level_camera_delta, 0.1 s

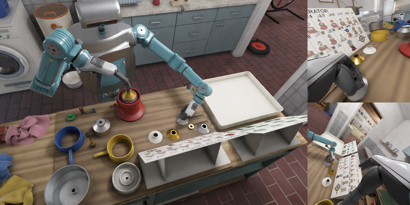R -132 493 458, 17 99 -2, 97 -17 -15, 96, tips 15 -12 123, 21 106 124, 4 106 125. L 203 918 617, -49 86 11, 22 0 98, 0, tips 17 -40 106, 19 -51 108, 6 -44 73. Base. Camera 1767, 3 79 61, 100 -4 0

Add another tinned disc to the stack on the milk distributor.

R500500500t500500500i500500500 L504479499500493500510t498514501i498483500m500500501 B500500500
